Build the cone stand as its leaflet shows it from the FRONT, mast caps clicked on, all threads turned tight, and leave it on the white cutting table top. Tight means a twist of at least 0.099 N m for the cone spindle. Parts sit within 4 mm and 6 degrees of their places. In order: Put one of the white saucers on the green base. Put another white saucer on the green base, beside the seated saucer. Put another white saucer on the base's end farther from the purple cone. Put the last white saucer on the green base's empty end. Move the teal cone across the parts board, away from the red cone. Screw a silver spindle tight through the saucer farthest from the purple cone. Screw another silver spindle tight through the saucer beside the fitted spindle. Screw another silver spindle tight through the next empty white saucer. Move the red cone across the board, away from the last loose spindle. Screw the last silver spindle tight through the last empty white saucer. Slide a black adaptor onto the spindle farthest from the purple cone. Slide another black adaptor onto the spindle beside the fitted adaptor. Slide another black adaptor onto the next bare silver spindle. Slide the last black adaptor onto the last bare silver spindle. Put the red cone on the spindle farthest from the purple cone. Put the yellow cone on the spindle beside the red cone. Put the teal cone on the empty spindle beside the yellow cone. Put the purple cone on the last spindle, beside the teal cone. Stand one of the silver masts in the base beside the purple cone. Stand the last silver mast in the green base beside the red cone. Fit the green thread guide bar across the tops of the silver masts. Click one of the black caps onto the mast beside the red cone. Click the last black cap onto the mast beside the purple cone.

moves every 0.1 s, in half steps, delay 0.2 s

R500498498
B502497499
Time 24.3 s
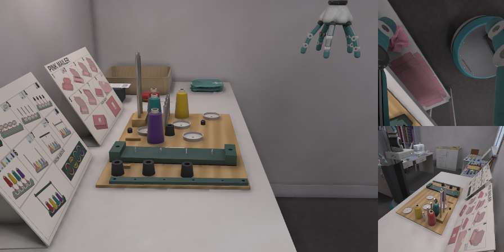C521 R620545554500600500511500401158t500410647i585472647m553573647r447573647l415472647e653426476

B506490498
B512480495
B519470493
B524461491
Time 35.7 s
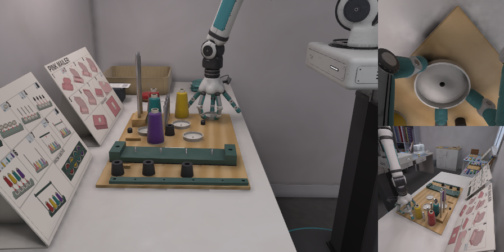C521 R521609581500600500481500402064t500460646i604466637m524534646r477531646l396466637e563455552

R491396480
R492402476
R487422469
R482446459
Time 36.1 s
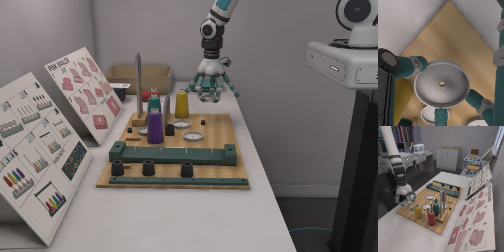C521 R519588577500600501481501402064t500460646i601467640m524534646r477531646l399467640e572442543

R472470439
R463488419
R458496408
R457498406
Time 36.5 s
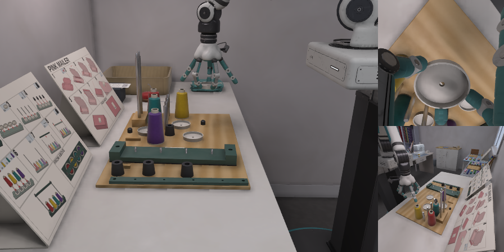C521 R514578566500600501481501402064t500460646i601467640m524534646r477531646l399467640e573438535

R457498406
R459498406
R459498406
R457498406498500502500
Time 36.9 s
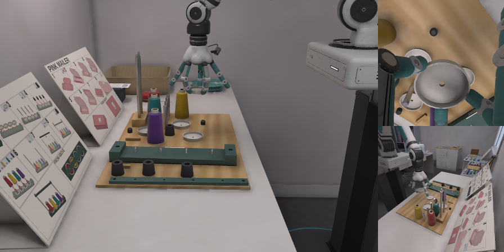C521 R503578543501600501481501402064t500460646i601467640m524534646r477531646l399467640e569439526

R457500406
R457500406
R457498406
R458500408
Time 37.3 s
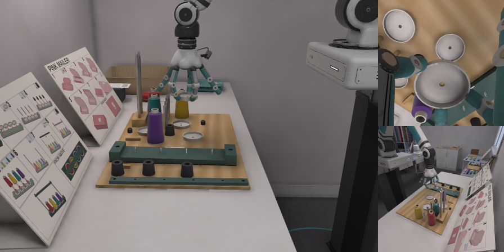C521 R495578525500600501481501402064t500460646i601467640m524534646r477531646l399467640e564442517

R465512419
R469528432
R472548439
R472564439
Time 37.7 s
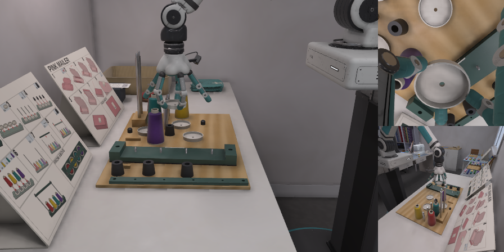C521 R486580506500600501481501402064t500460646i601467640m524534646r477531646l399467640e558447509

R475572443
R478570450500502502500
R484560463
R489548478
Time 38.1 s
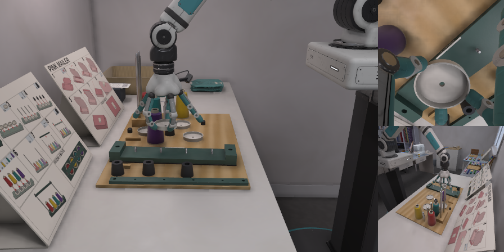C521 R479594493501600501481501402064t500460646i601467640m524534646r477531646l399467640e549460502

R495526491
R502508500
R502498502i499500501r506494498l501500501
hold
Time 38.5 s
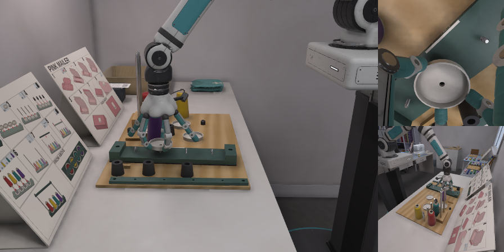C521 R477603488500600501480501402064t500460646i601467640m524534646r477531646l399467640e545465500

hold
R501498504
R501500506
hold
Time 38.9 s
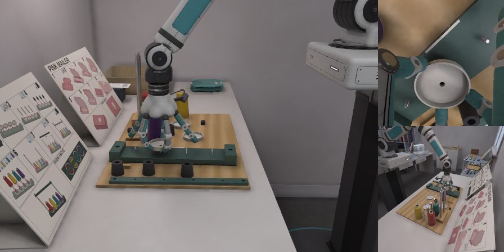C521 R477603488500600501480500402064t500460646i598468641m524534646r478532646l402468641e545465500

R501502504
R502504502
R502508502
R502508500
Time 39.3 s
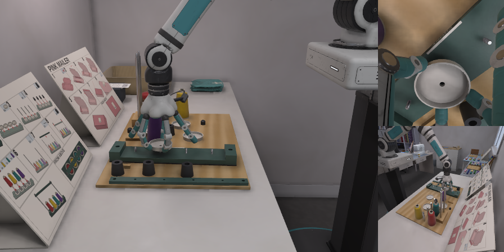C521 R477604489500600501480500402064t500460646i598468641m524534646r478532646l402468641e545466500

R502508502
R502510502
R502510502
R502510500m493493497
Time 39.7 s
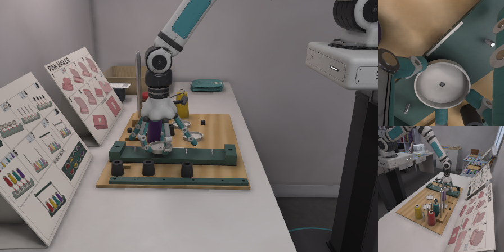C521 R477606489500600501480500402064t500460646i598468641m524534646r478532646l402468641e544467500

R502508500
hold
hold
R502500502t500508498m495495498r504495498
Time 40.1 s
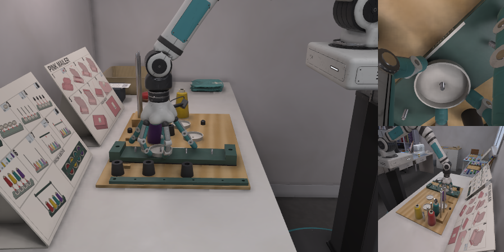C521 R477608489500600500480500402064t500460646i598468641m524534646r478532646l402468641e543469500

Rt500503499i501500500m498498499r501498499l499500500
R502500502500502500500t500499500m500501500r499500500
Rr500501500
R504498503t500499500m501501500r500501500
R504492503t500499500i499500501r499501500l501500501
R508472511500496500500t500497500i500500501m502503500r498503500l500500501
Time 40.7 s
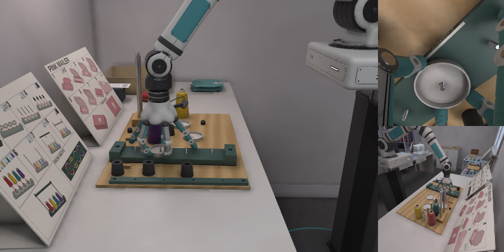C521 R477608489500600500480500402067t500458646i598468641m524535646r477533646l402468641e543469500

R515450523498492500500t500495500i504498497m503504500r496506500l496498497
R527436543498488500500i507498495r496505500l493498495
R541434559500482500500t500497500i511496491l489496491
R545436570500480500500
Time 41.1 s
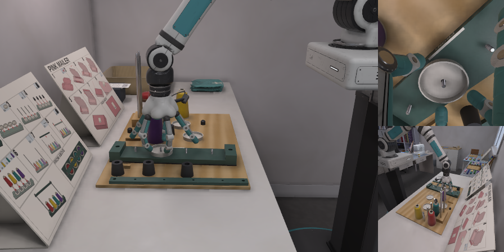C521 R479601492500600500484500401076t500454646i599468640m527538646r474537646l401468640e548460503

R547442571500480500500i505498496l495498496
R547446571500480498500i504499497l496499497
R547454571500480498500i504499497l496499497
R544474568500482500500i504499496l496499496
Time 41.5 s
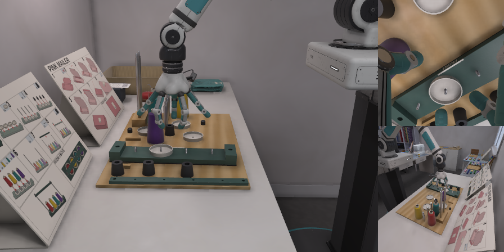C521 R489588507499600499498499400080t500452646i607465634m528539646r472539646l393465634e558448511

R539500561502484500500i504499496l496499496
R532530550502486498500
R528552539500488498500
R521570532500490500500
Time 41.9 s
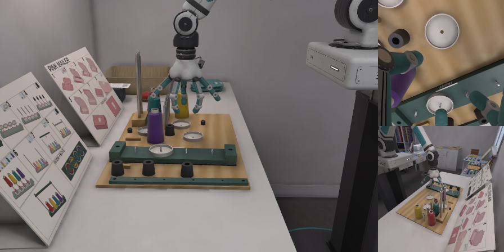C521 R497585520499600500512500401080t500452646i611464630m528539646r472539646l389464630e562444517

R516576525
R513568518502496500500
R510554514502496500500
R507530507
